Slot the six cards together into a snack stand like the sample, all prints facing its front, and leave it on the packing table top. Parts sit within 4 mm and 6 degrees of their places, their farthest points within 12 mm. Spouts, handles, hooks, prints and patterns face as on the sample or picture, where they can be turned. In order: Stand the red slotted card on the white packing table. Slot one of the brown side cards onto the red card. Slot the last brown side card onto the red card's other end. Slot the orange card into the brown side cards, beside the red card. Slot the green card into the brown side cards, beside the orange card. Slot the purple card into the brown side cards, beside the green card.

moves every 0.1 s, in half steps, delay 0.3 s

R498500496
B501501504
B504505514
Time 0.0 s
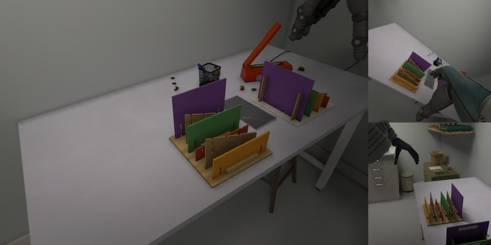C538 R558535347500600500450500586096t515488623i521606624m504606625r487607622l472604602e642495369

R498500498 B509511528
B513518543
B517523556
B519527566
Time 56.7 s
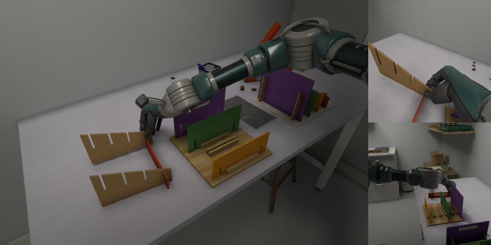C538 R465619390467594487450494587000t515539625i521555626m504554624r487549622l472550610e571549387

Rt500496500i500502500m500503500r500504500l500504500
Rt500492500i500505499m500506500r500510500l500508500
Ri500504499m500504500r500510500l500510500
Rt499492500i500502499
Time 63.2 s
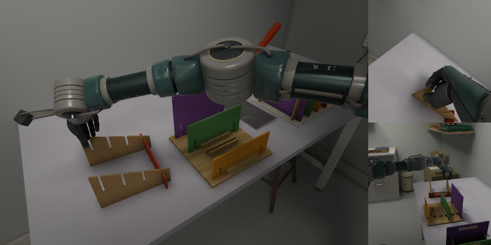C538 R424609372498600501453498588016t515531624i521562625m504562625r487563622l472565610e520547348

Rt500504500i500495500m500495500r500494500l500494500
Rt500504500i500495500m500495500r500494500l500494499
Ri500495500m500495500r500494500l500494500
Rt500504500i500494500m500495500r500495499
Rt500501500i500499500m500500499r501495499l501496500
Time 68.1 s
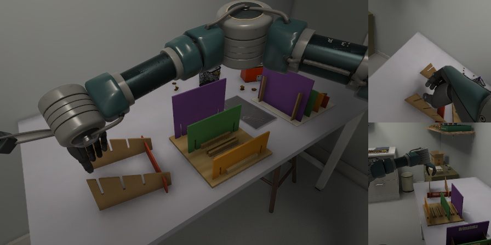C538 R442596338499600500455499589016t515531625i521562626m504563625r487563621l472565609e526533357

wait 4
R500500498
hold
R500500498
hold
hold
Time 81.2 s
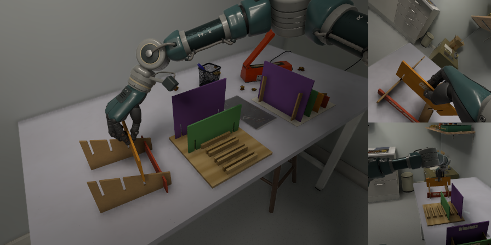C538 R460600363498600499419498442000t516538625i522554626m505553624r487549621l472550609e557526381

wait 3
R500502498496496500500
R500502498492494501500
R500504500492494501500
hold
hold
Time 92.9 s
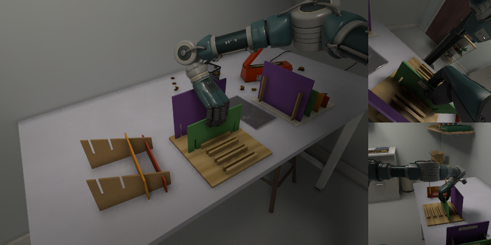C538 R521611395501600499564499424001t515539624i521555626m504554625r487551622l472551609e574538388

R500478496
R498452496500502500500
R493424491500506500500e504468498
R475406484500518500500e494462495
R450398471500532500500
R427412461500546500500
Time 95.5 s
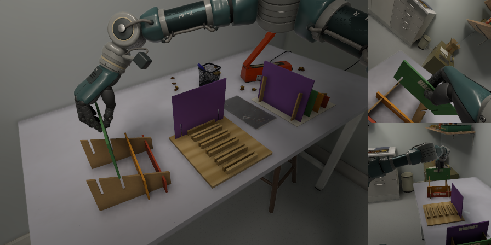C538 R447584358496600498418496443001t516539624i522555626m504554625r488550622l472551609e548522375

hold
R504506498500500502500
R506512499m501500500r500498499
R506516499500500502500
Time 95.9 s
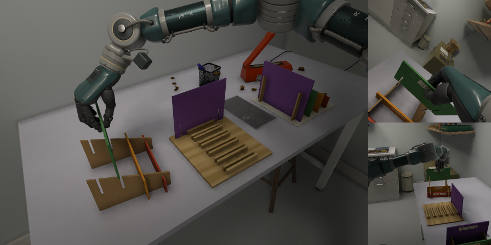C538 R447584358496600498418496443001t516539624i522555626m504553625r488550621l472551609e548522375

R506516497
R504514496500500502500
R502510496
hold
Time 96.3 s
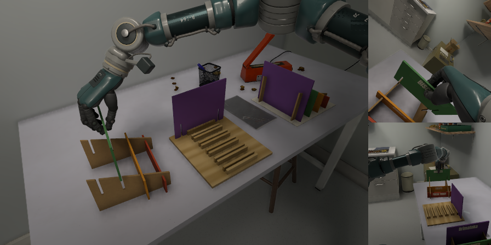C538 R448587358495600498418495443001t516539624i522555626m505554625r488550621l472551609e549523375

hold
hold
hold
hold
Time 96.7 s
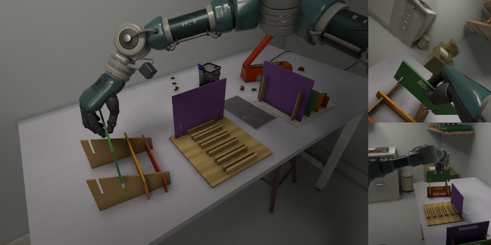C538 R448589358494600498418494443001t516539624i522555626m505554625r488550621l472551609e549524376

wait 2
R500500498500500498500
R500502500
R500504500498500498500
R502504498
R502506498
R502508496
R500512498
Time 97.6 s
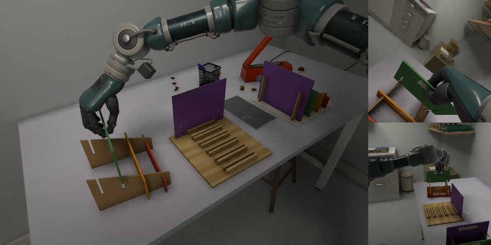C538 R448589359495600498418495443001t516539624i522555626m505554625r488550621l472551609e549525376

R500514498
R500510498
Ri499491496m499500500
hold
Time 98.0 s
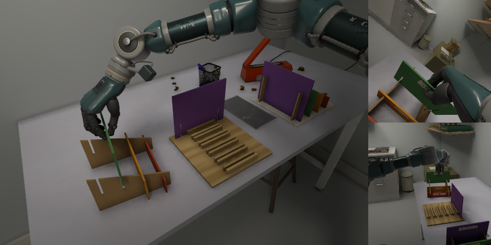C538 R448591359496600497418495443001t516539624i522555626m505554625r488550621l472551609e549526376

R502500496
Rm500497499
hold
hold
R502502496502500500500
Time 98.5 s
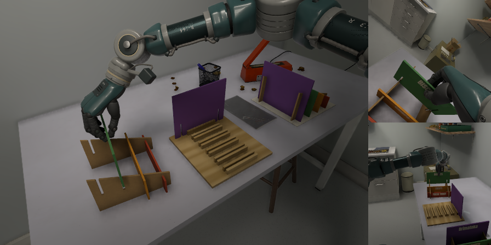C538 R448592359496600497418495443001t516539624i522555625m504554625r488550621l472551609e548527376

R503508494504502500500
R503514494
R502518496
R502526498
R502530498
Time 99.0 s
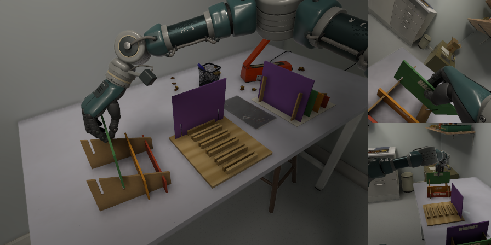C538 R448593359496600498418495443000t516539624i522555625m504553625r488550621l472551609e548526376

R500526498
R500520496
R502516496
R502516496
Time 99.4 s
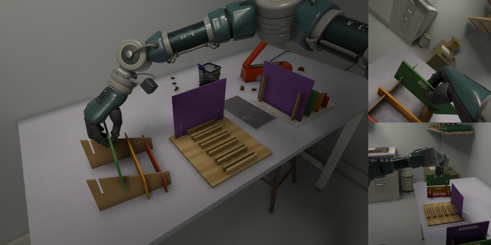C538 R449598358496600499418496443000t516539624i522555625m504553625r488550621l472551609e548529376

R502514498
R500512498
R500508498
hold
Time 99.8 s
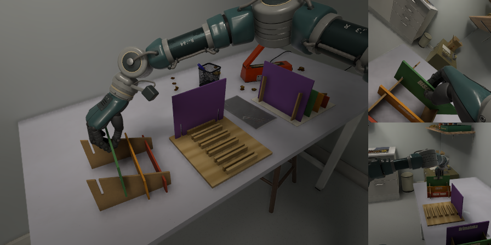C538 R449601358496600499418496443000t516539624i522555625m504553625r488550621l472551609e548531376

hold
hold
hold
R502510496
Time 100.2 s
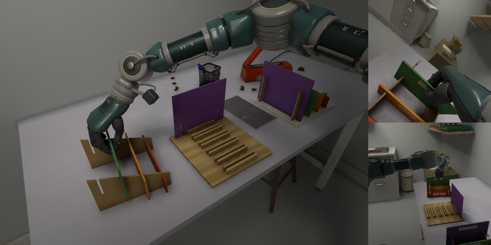C538 R449604358496600499418496443000t516539624i522555625m504553625r488550621l472551609e547532376

R500522496
R500534496
R500538498502500498500
R502538498
R500530498502500498500
R500520496
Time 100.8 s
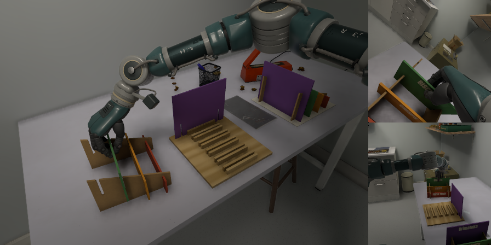C538 R448607358495600499418495443000t516539624i522555625m504553625r488550621l472551609e547534376

R500514496
hold
hold
hold
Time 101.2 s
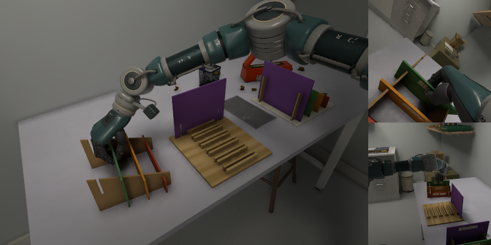C538 R448613358497600500418497443000t516539624i522555625m504553625r488550621l472551609e545537375

hold
R502508498500500498500
hold
hold
R502504498t500509497i499494498r500499499
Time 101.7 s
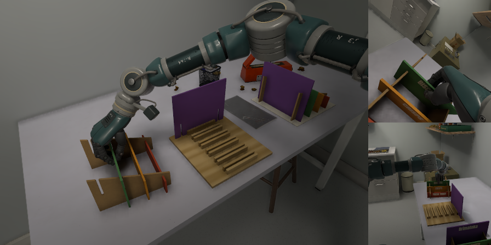C538 R448614358496600500418497443000t516539624i522555625m504553625r488550621l472551609e545537375

R502500498t500503499i500498499m500499499r500499500
Rt500499500i500501500m500501500r500501500l500501500
Rt500499500i500501500m500502500r500501500l500502500
Rt500498500i500502500m500502500r500502500l500503500
Rt500498500i500502500m500503500r500503500l500503500
Rt500494500i500506500m500507500r500508500l500505500
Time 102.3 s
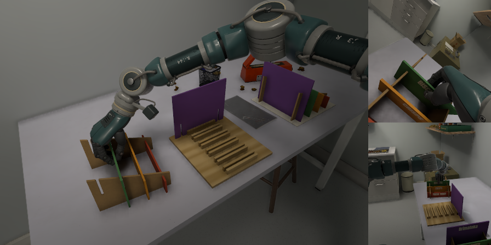C538 R448614358497600500418498443002t516537624i522555625m504553625r488550621l472551609e545537375

R502498496t500495500r500508500l500511500
Rm500505501r500509500
hold
R500488498i499500500
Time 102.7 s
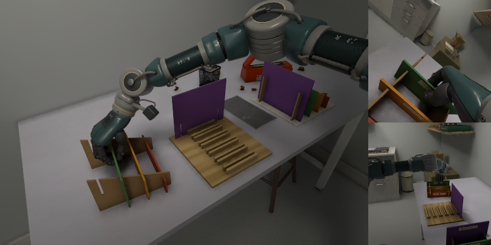C538 R448614358497600500418498443008t516535624i522558625m504557625r488554621l472555609e545537375

R500476498
R502454496
R502430496t499500500
R508408503500494500500
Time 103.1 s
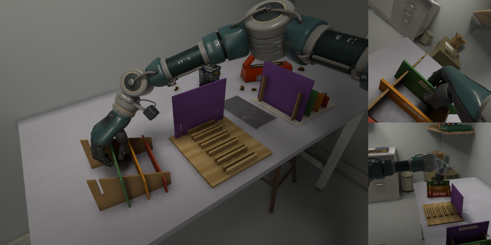C538 R449614358497600500418498443016t516531624i522562625m504562625r488562621l472564609e545537375

R519400512500486498500
R537406530502472496500
R554418545502458496500
R569442559503446494500
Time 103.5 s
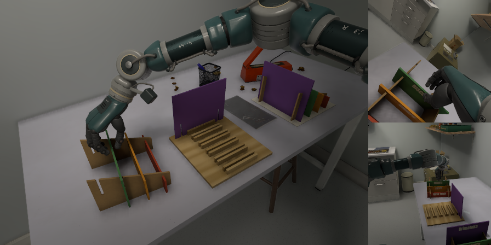C538 R449601358497600500418498442016t515531624i521562625m504562625r488563621l472565609e547530375

R578468568505438494500
R584488570505434494500
R588498572507432495500
R588500572507432495500
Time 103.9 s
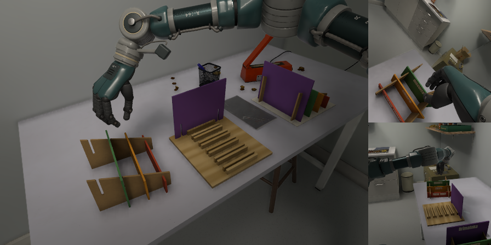C538 R459584367499600501436500423016t515531624i521562625m504562625r488563621l472565609e552526378

R590500573509432495500
R588500570508432497500e500498500
R590502573508432497500
R590502573508432499500
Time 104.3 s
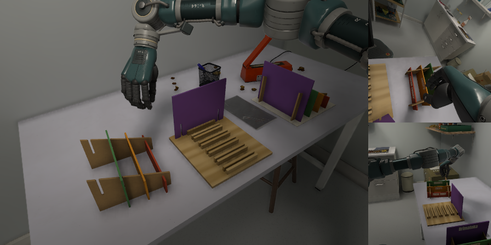C538 R476583382500600505478505403016t515531624i521562625m504562625r488563621l472565609e554528379

R590502573508434499500
R582500566508438499500
R573500557508444499500
R556500543506456501500
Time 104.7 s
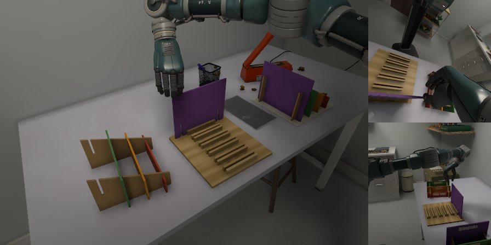C538 R491583396498599510519510402016t515531624i521562625m504562625r488563621l472565609e557527381

R537502530504472500500
R521500514502486500500
R508500503502494498500
hold
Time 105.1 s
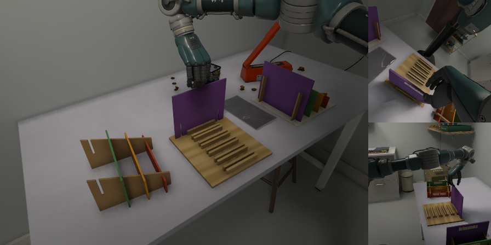C538 R506583409493599513556515419016t515531624i521562625m504562625r488563621l472565609e564526384

hold
R502498496500500500500
hold
hold
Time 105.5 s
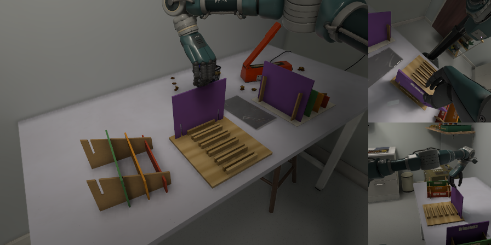C538 R510583412492599513564516425016t515531624i521562625m504562625r488563621l472565609e565526384

hold
R500510496
R500524498
R502540498
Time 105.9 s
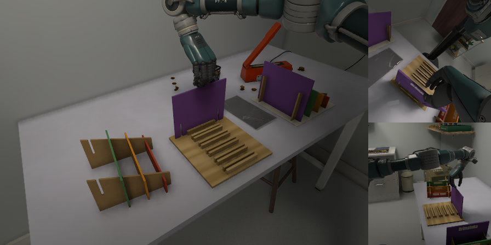C538 R510583412492599513564515425016t515531624i521562625m504562625r488563621l472565609e565526384

R502546498
R500540496
R500530496
R500520496
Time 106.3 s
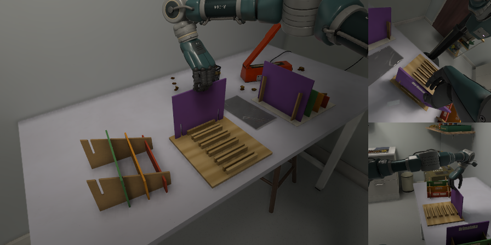C538 R510589412492599513564515425016t515531624i521562625m504562625r488563621l472565609e565528384

R502516496
hold
hold
R500498496
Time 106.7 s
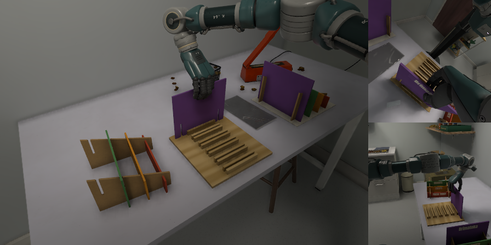C538 R510595412492599513564515425016t515531624i521562625m504562625r488563621l472565609e565531384

Rt500505500i500495500m500495500r500496500l500494500
hold
Rt500505500i500495500m500494500r500496500l501494500
Rt500505500i500495500m500494500r500496500l501494500
Rt500505500i500495500m500494500r500496500l500494500
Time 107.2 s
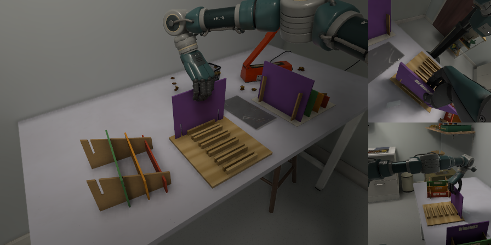C538 R510596412492599513564515425015t515532624i521561625m504561626r488562621l472564609e565531385

Rt500505500i500494500r500496500
Rt501504498i500498499m500499499r500492500l500496500
Rt501510496i500496497m500499498
Rt501514494i500494496m500498497
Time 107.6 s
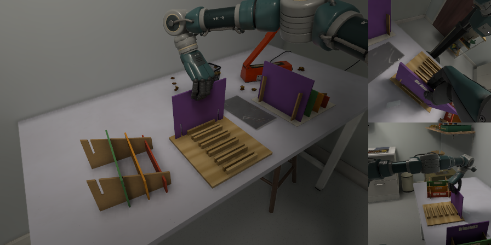C538 R510596412492599513564515425003t515537625i521555626m504553626r488556621l472554610e565531384

hold
Rt501512496i499492498m501496499l500499500
Rr501498499
hold
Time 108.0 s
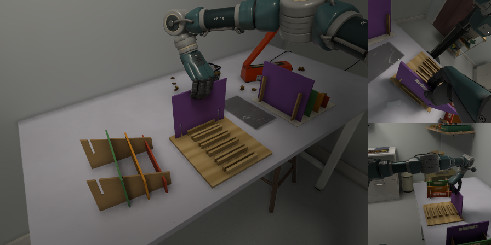C538 R510596412492599513564515425001t515539624i521555625m504553625r487550622l472551610e565531384

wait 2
R502486498
R502470496
R499442494500502500500
R495420489500506500500e493466491
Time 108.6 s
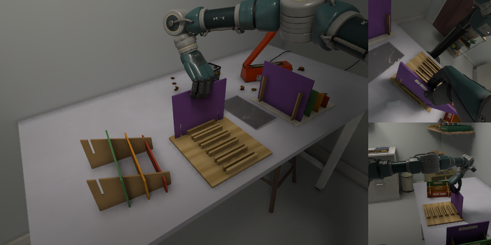C538 R510596412492599513564515425001t515538624i521554626m504553625r488550621l472550610e565531384

R480404480500514500500e479458484
R465400467498524498500
R442402450496536498500e441462466
R426410437494546497500e428458453
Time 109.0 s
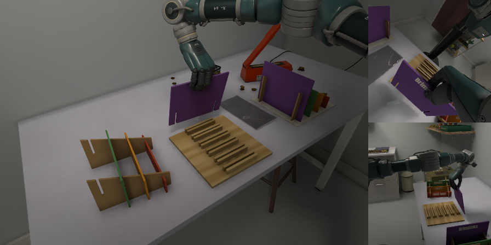C538 R509588412492599513563515424000t515538624i521555626m504553625r488550621l472550610e565527384

R416432428494554499500e430470455
R415458426494556499500
R415482426492558499500
R413494426492558501500
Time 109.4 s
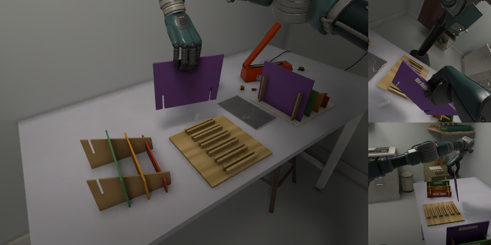C538 R498566403496599512543512411000t516538624i521555626m504553625r488550621l472550610e555518378

R413500426494558501500
R413500426494558503500
R413500424494558503500
R413500424493560505500
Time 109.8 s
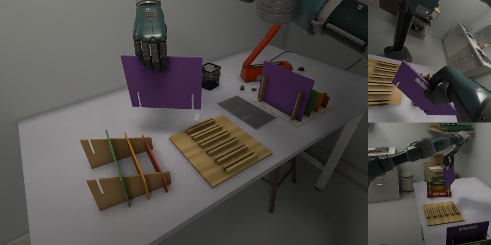C538 R480561389501600508505508400000t516538624i521555626m504553625r488550621l472550610e545517371

R413500426493560505500
R413500426495558506500
R415500426495556506500e484482478
R418502428497554508500
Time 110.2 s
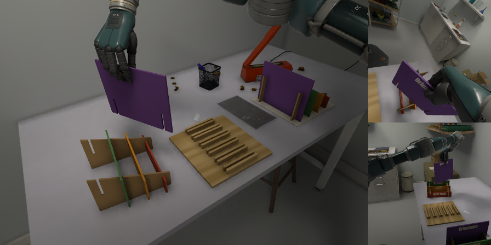C538 R464561376502600503470504405000t516538624i521555626m504553625r488550621l472550610e542516369

R431504439497548508500
R448510453499536506500
R469516471500524504500t500511496i500492497m500498499
R484522482500512504500
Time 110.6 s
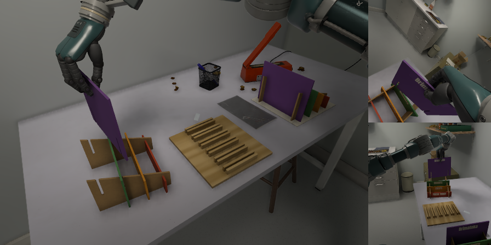C538 R444561360499600498431498428000t516538624i521555626m504553625r488550621l472550610e539513365

hold
R500506498
hold
hold
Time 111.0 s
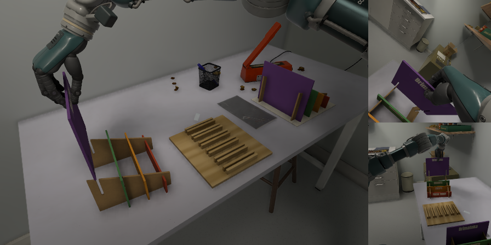C538 R436564353497600498419496442000t516538624i521555626m504553626r488550621l472550610e537511362

hold
R502504498500500498500
R504510498
R504516500500500498500
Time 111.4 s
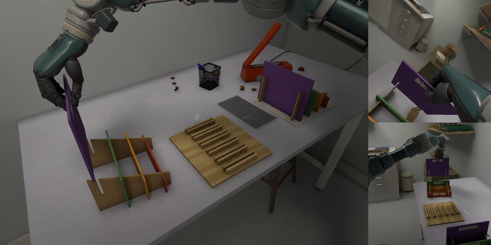C538 R436565353496600498419495442000t516538624i521555626m504553626r488550621l472550610e537512362

R504516500500500498500
R504514500
R502510496
hold
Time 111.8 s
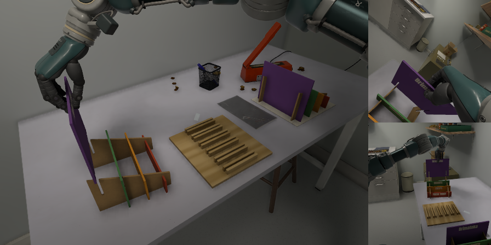C538 R436566353497600498419496442000t516538624i521555626m504553626r488550621l472550610e537513363

hold
hold
hold
hold
